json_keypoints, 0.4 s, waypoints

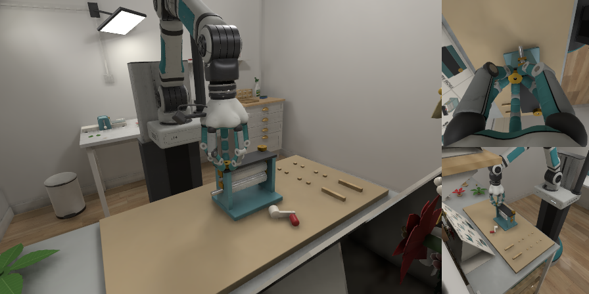R 588 -60 164, 0 0 -100, -42 91 0, 22, tips 0 -19 147, 19 -6 147, 12 15 147, -11 15 147, -19 -6 147. Base. Camera 1000 -302 373, -82 46 -34, 50 86 -6
{"arm": {"points": [587.8, -60.0, 283.8, 597.2, -79.0, 163.8, 579.4, -40.5, 163.8], "thumb": [0.0, -19.5, 147.4], "index": [18.7, -6.4, 146.8], "middle": [12.1, 15.3, 146.8], "ring": [-10.8, 15.2, 146.7], "little": [-19.2, -5.5, 147.3]}, "base": [0.0, 0.0, 0.000]}

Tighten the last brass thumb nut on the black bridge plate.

{"arm": {"points": [588.1, -59.7, 282.8, 583.4, -71.7, 162.8, 593.2, -48.6, 162.7], "thumb": [0.0, -4.5, 138.4], "index": [0.4, -0.3, 136.9], "middle": [0.4, 1.5, 136.8], "ring": [-0.8, 1.2, 135.7], "little": [-0.2, -0.5, 135.3]}, "base": [0.0, -0.1, 0.000]}
